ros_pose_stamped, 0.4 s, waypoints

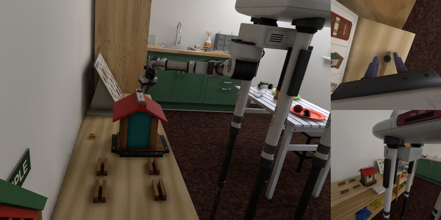R 574 -590 49, 20 -32 -92, -86 -51 -1, 41. Base. Camera 772 977 528, -21 -91 -35, -98 18 11
pose: {position: {x: 0.5743, y: -0.5901, z: 0.0492}, orientation: {x: 0.851, y: -0.487, z: 0.172, w: 0.091}}
gripper: {position: 0.0406}
base: {forward: 0.0000, left: 0.0000, turn_left: 0.000}

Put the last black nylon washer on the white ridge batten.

pose: {position: {x: 0.5721, y: -0.5873, z: 0.0226}, orientation: {x: 0.851, y: -0.488, z: 0.173, w: 0.091}}
base: {forward: 0.0000, left: -0.0002, turn_left: 0.000}
